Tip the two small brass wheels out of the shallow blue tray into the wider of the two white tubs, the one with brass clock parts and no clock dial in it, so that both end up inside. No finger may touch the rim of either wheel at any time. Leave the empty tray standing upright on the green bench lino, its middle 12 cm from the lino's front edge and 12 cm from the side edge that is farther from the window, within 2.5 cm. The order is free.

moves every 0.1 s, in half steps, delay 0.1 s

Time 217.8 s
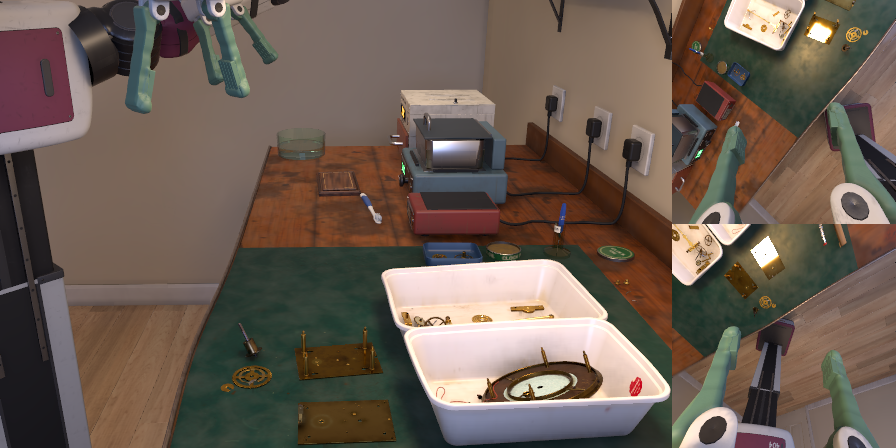C520 R465529415500600500430500429100e408493425 L466534511541590486437517424100e473501567

hold
L505496496500498506500e497500503
L512490492501498515500e489494510
L527488487499496523500e482490516
L543486482497494530500e458462526
L560490476494496533500e446442522
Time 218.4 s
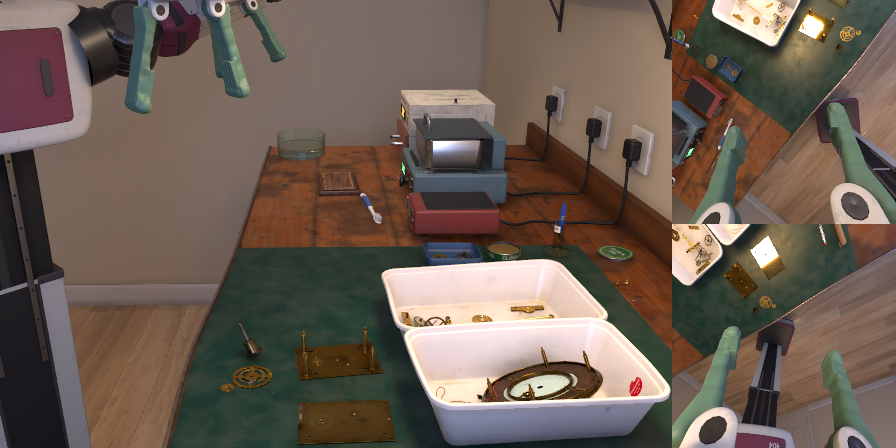C520 R465529415500600500430500429100e408492425 L471532508528595487437508423100e471500569

L570498475489496531500
L578508475486496528500
R499500498 L584518475484498522500
L587530476480498517500
L587540478477498514500
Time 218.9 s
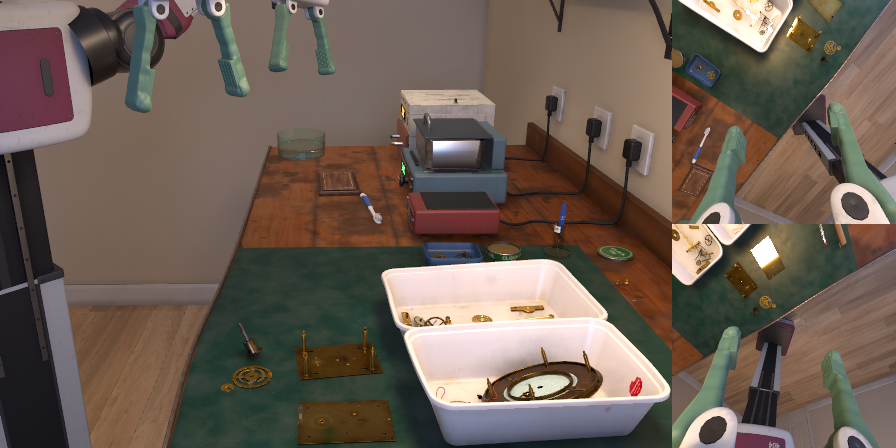C520 R465528415500600500430500429100e408492425 L491534502502597477440482422100e462485568

L589548482475498508500
L590554485471496501500
L585560491469492495500
L580562501470490491500
L573564512470486487500
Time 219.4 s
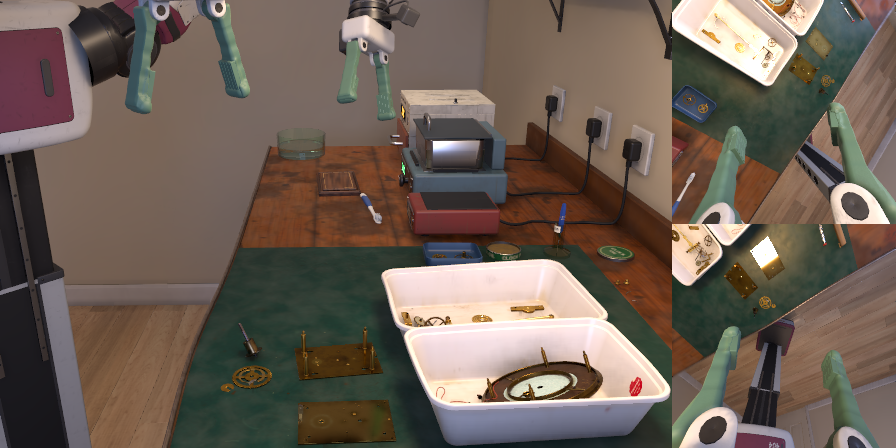C520 R465529415500600500430500429100e408493425 L515549499498589454444460427100e468485560

L566562521471484482500
L556558530474480479500
L547554540477476476500
L534550546481474475500
L524546549484472476500
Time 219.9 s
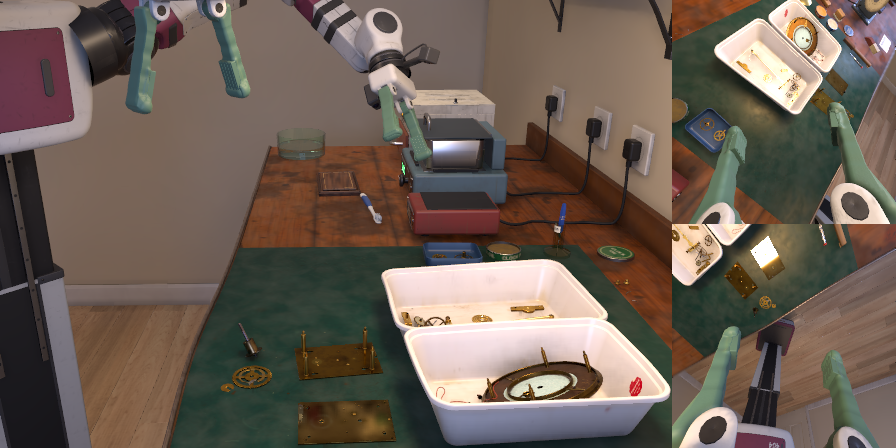C520 R465529415500600500430500429100e408493425 L531565507522573436449453428100e470496566

L520544548488472475500
L515544546492470475500
L511546541497470478500
L511550534500470481500
L514554529506470481500
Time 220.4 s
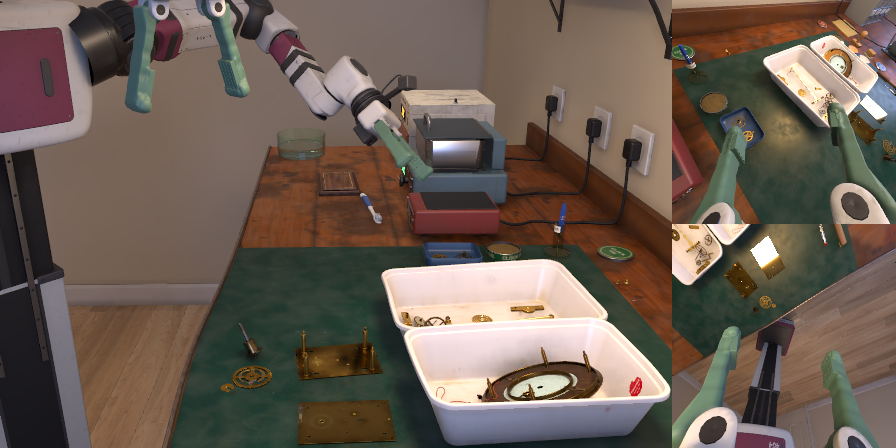C520 R465528415500600500430500429100e408493425 L536577519555559441460457419100e461517584

L517556526513470481500
L520558523518470484500
L522560516521470487500
L520558510525472492500
L519554506528474495500
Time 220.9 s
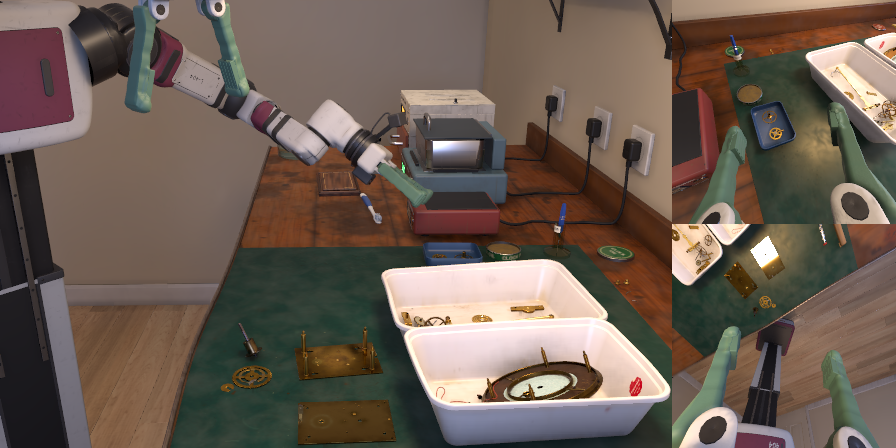C520 R465528415500600500430500429100e408493424 L541593525577556467478475406100e451556583

R500500500 L516548503528478497500
L511540501527480498500
L506528500521484500500
L504518499513490502500
L501510497509494501500
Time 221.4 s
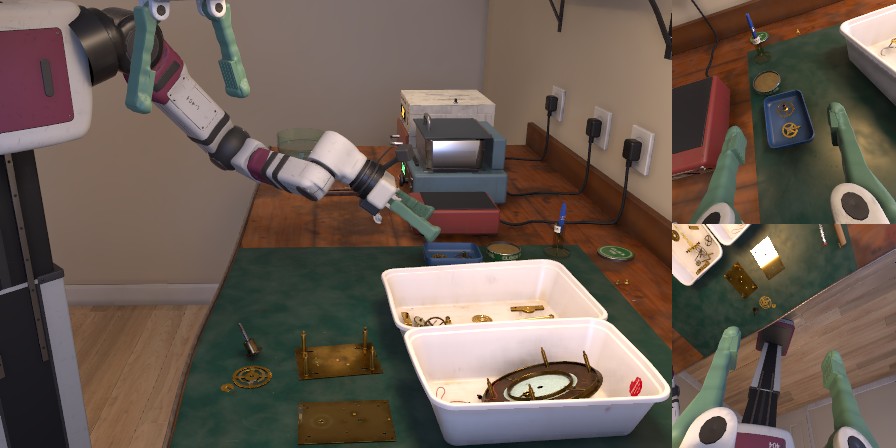C520 R465529415500600500430500429100e408492425 L544604525581559495496498400100e449577563

R498500501
hold
hold
L503502501
L513514500
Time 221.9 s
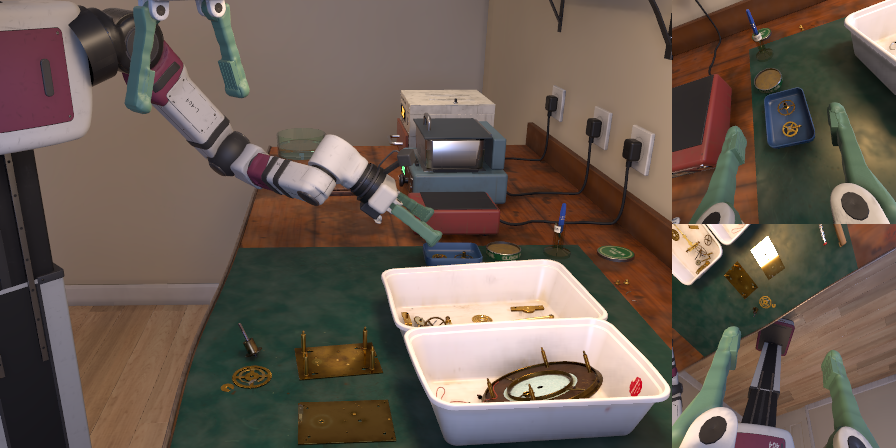C520 R465529415500600500430500429100e408493425 L545605525581559498497500400100e450579560

L524526496
L530534496500498500500
L530534496
L522528497
L514522498
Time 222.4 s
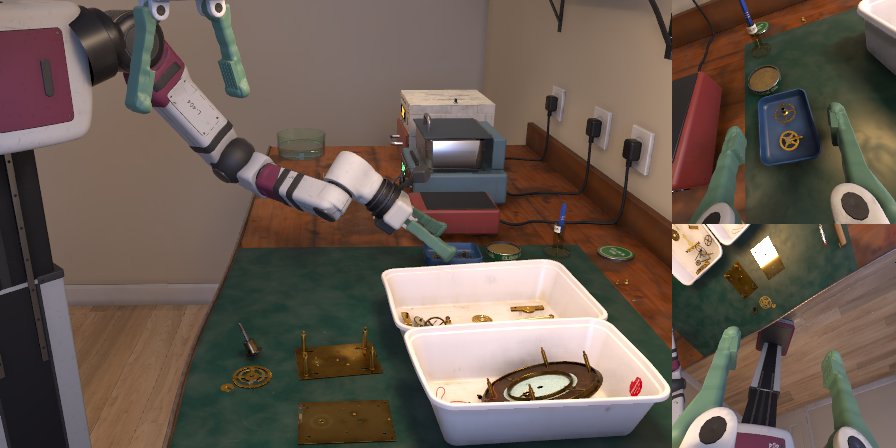C520 R465529415500600500430500429100e408493424 L552613524581559499498500400100e452581554

L511516501
L506510500
L502506499
L500502500
hold
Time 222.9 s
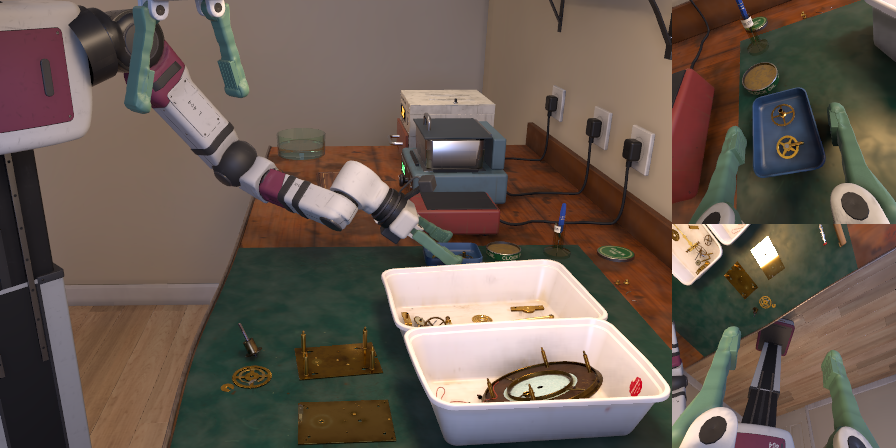C520 R464529415500600500430500429100e408494424 L554616524581559499498500400100e454581550

hold
L500498500500500500471
hold
L500500500
hold
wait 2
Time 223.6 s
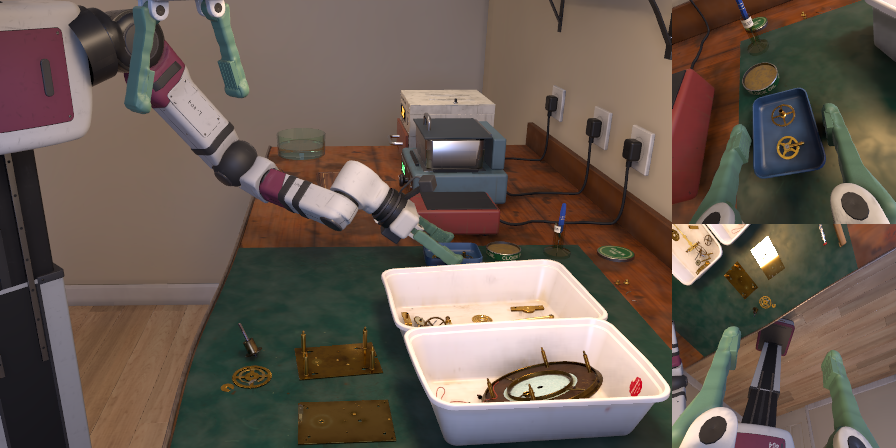C520 R465529415500600500430500429100e408494424 L554616524581559499498500400085e454581550

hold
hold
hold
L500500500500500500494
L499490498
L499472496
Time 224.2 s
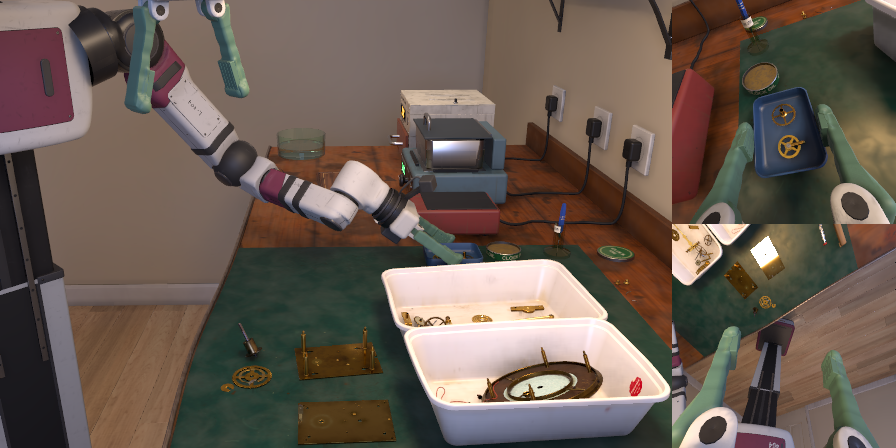C520 R464529415500600500430500429100e408494424 L554616524581559499498500400075e454581550

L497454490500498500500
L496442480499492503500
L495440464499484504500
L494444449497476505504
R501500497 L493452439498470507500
